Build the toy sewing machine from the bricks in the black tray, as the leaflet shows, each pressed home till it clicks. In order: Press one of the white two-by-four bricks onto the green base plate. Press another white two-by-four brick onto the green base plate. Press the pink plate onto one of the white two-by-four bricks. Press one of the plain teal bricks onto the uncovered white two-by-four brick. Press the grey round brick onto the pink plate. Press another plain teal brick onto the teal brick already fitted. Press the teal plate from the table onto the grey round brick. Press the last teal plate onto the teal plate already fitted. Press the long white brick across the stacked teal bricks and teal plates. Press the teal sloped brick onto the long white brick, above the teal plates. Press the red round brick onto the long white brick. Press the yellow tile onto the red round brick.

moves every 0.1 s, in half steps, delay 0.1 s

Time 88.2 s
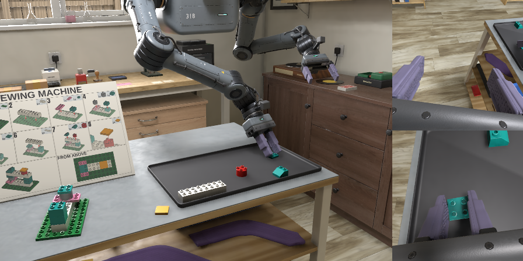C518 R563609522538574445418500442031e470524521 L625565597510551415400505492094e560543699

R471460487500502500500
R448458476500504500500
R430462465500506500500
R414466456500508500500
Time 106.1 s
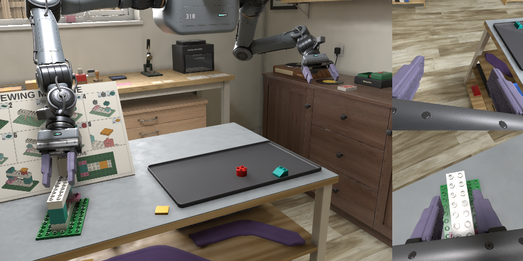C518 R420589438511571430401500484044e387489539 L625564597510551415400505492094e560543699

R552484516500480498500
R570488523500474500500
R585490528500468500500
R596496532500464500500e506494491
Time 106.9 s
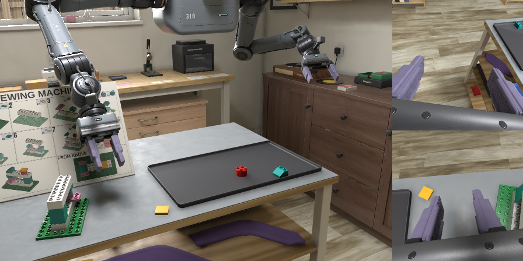C518 R451584449539571441416500445044e387488538 L625564597510551415400505492094e560543699

R598498534500462500500
R596500534500462500500
R596502534500462500500
R596500534500464498500e538502464
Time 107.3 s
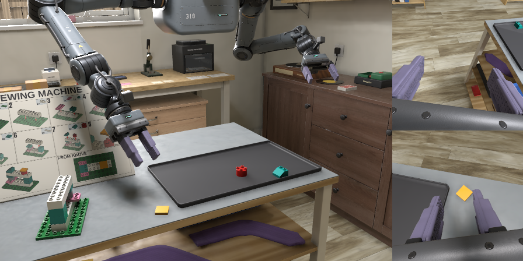C518 R473584457553571454435500424044e392489532 L625565597510551415400505492094e560543699

R596500534500464498500
R596500534500462500500
R596506534500462500500
R594510534500464500500
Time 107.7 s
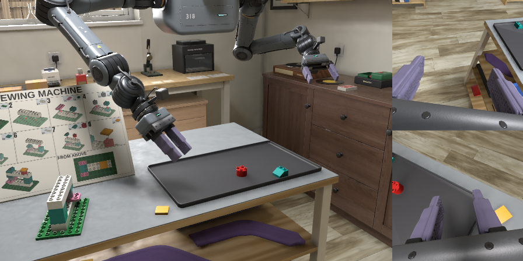C518 R494584465565570470459500409044e402490524 L625565597510551415400505492094e560543699

R595516536502464500500
R595518536502464500500
R594520534500464500500e584512461
R594522534500462500500
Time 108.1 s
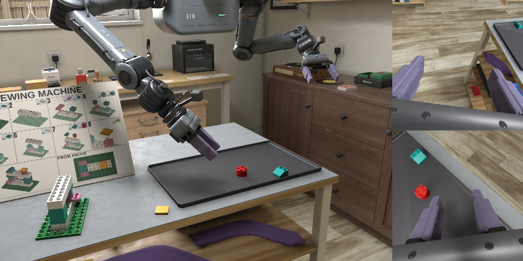C518 R515587473571570490485500401044e416493516 L625565597510551415400505492094e560543699

R596524534500462498500
R595526536500464500500
R593524537500464500500
R592524533500464500500
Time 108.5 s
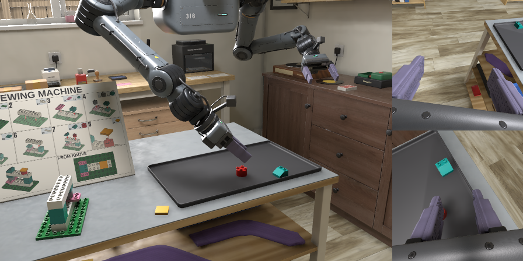C518 R536592481571570510514500401044e436497510 L625565597510551415400505492094e560543699

R586526532500466500500
R577524528500470500500
R560520523500476500500
R544518516500482500500
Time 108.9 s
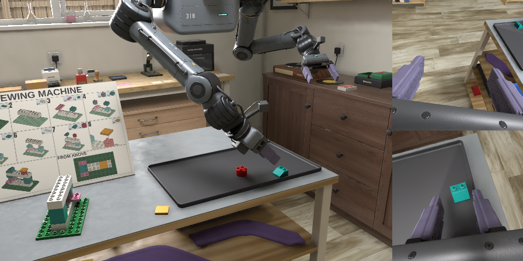C518 R555598488566570528539501408044e460502510 L625565597510551415400505492094e560543699

R529518511500490500500
R516514507498494500500
R505508503
R502502500500500500500
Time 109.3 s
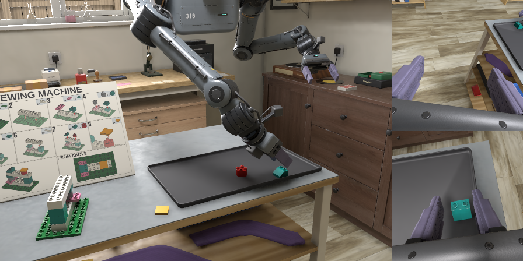C518 R562601491563570534548500412044e471506513 L625564597510551415400505492094e560543699

hold
hold
R500506500
R500514498
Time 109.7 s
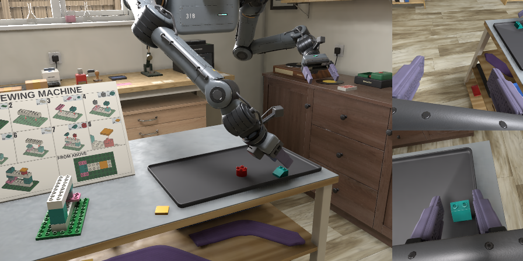C518 R562602491563570534548500412044e472506513 L625565597510551415400505492094e560543699

R500520500
R500522500
R500518500
R500510500
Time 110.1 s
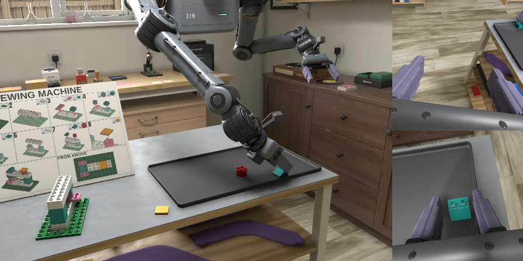C518 R562606490563570534548500412044e474509515 L625565597510551415400505492094e560543699

R502504500
hold
hold
R498500500500500500460
R498500498500500500460
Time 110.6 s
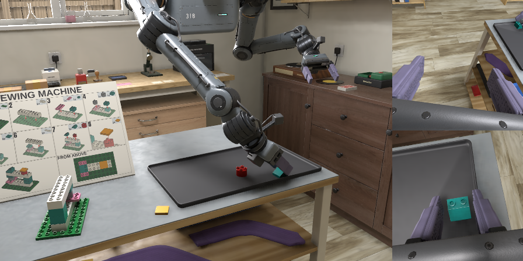C518 R563607491563570534548500412044e475511516 L625565597510551415400505492094e560543699

R500500498500500500460
hold
R500500502500500500460
R500500500500500500469
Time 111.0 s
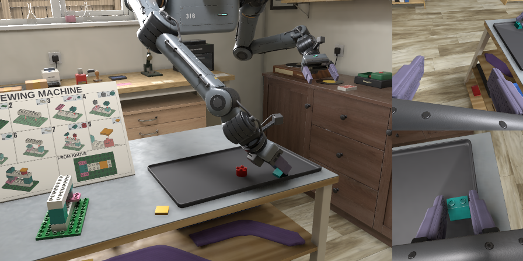C518 R562607490563570535548500412031e475511516 L625565597510551415400505492094e560543699

R500498500
R500486500
R498472498
R487460494500504500500
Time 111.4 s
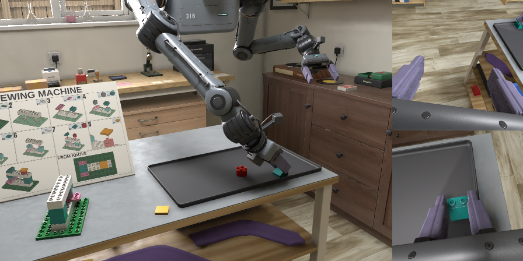C518 R562606491563570534548500412030e474510515 L625565598510551415400505492094e560543699

R472456491500510500500
R448456486500520500500
R431458481500526500500
R416460478502532500500
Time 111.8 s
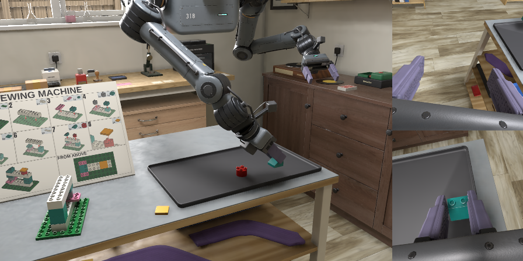C518 R556597488565570529540500408030e461501510 L625564597510551415400505492094e560543699

R409464475502536500500
R405468474500536500500
R403470472500536500500
R405472472500536498500
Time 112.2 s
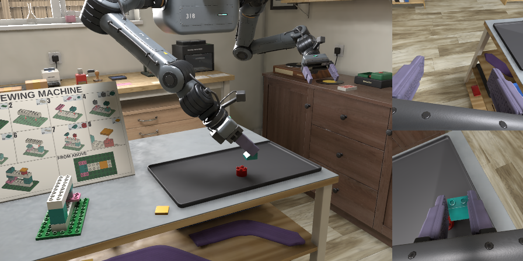C518 R537589483570570511515500401030e435495510 L625565597509551415400505492094e560543699

R405476474500536498500e407480533
R403480474500536500500
R403482472500536500500
R403484472502538500500
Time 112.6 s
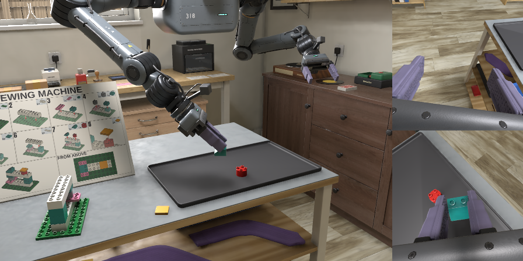C518 R516583477571570491487500401030e413491517 L625564597510551415400505492094e560543699

R405486474500538500500
R403490474500536500500
R403492474500536500500
R403494472500536500500
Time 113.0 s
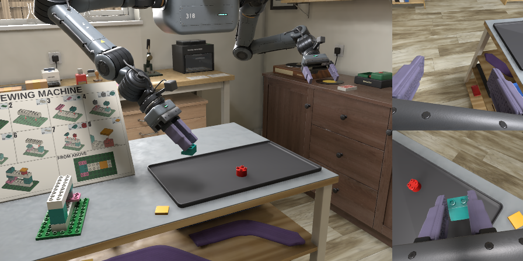C518 R494580471566570471460500408030e397489528 L625565597510551415400505492094e560543699

R403498472500538500500
R403500474500538500500
R403500474500536500500
R403500472500536500500
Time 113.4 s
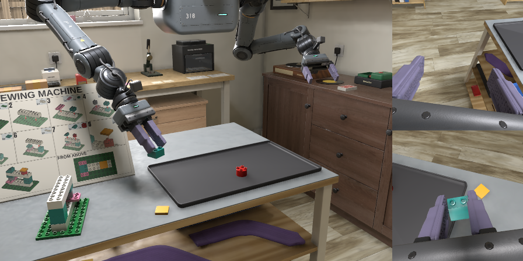C518 R473579465555570454436500423030e387487538 L625565597510551415400505492094e560543699

R401500473500538500500
R401500475500538500500
R401500475500536502500
R401502473500536502500
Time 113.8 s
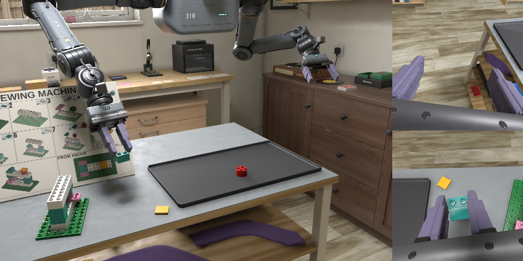C518 R451579459540570441417501444030e382485545 L625565597510551415400505492094e560543699

R403506474500536500500
R410510477498534500500
R420512479498532500500
R436512484500526500500
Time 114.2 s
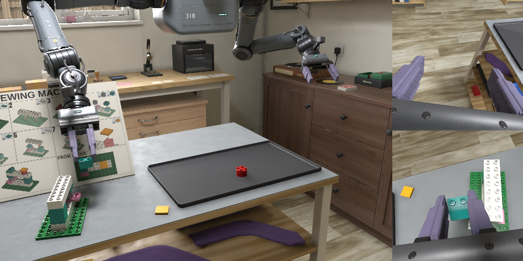C518 R430580453523570432405500468030e379484549 L625565597510551415400505492094e560543699

R453510489500518500500
R468508492500512502500
R483508497
R493510497500502500500
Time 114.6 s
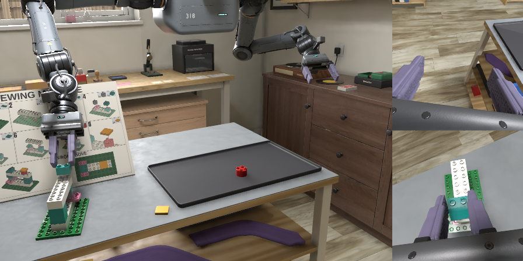C518 R419582450512570429401500483030e379485549 L625565597510551415400505492094e560543699

R500512500
R502510500
R500508500
hold
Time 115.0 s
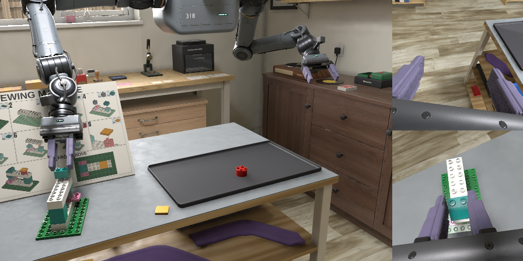C518 R418585450512570429401500484030e380485548 L625564597510551415400505492094e560543699

hold
hold
R500500502
R499500504
R499500504
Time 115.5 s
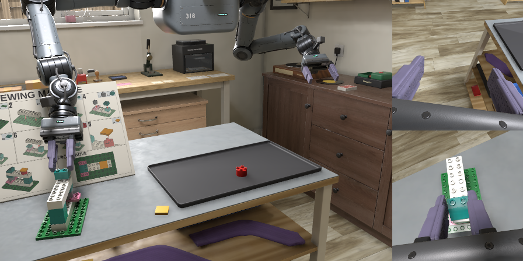C518 R418585450512570429401500484030e380486548 L625565597510551415400505492094e560543699

hold
R500502502
R500504500500502500500
R500506500
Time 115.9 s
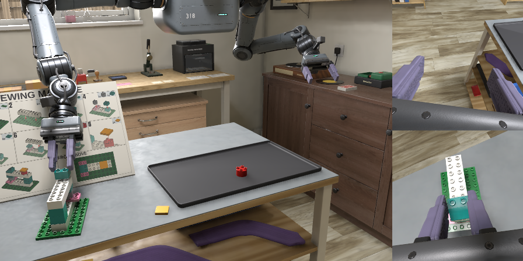C518 R418585451511570429401500484030e380486548 L625565597510551415400505492094e560543699

R500508500
R499514504502500500500
R499518506504500501500
R500520508
